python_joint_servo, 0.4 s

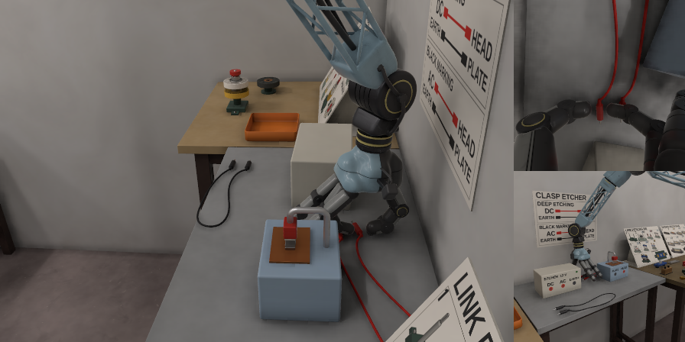R joints 2 61 13 83 -17 42 -159, 794 82 6, -9 0 -100, -99 6 9, 22, tips 0 -25 158, 30 125 157, 0 21 159, -30 125 157. Torso joints 579. Camera 502 -650 547, 13 88 -46, 99 -17 -5
arm.servo_j([0.043, 1.070, 0.232, 1.457, -0.294, 0.735, -2.775])
arm.gripper.move(0.022)
arm.move_thumb(0.000, -0.025, 0.158)
arm.move_index(0.030, 0.125, 0.157)
arm.move_middle(0.000, 0.021, 0.159)
arm.move_ring(-0.030, 0.125, 0.157)
torso.move(0.579)

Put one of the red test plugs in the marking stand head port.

arm.servo_j([0.041, 1.073, 0.230, 1.461, -0.296, 0.724, -2.772])
arm.gripper.move(0.011)
arm.move_thumb(0.000, -0.018, 0.158)
arm.move_index(0.030, 0.124, 0.157)
arm.move_middle(0.000, 0.015, 0.160)
arm.move_ring(-0.030, 0.124, 0.157)
